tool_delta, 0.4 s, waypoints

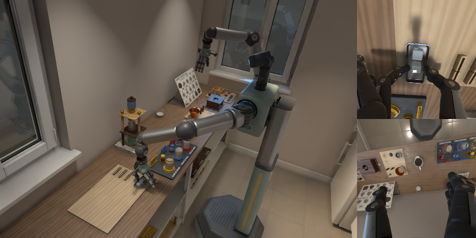R 244 637 1827, 0 100 0, -51 0 -86, 126, tips 0 -75 145, 23 74 147, 0 74 147, -23 74 147. L -130 1160 1157, 0 100 0, -90 0 45, 25, tips 0 23 145, 23 -103 129, 0 -21 146, -23 -97 134. Base. Camera 1198, 5 52 85, 100 -9 0

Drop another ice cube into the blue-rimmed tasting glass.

R500500500 L500500499500500500492t500495500i500500500m500504500r500495496 B500500500
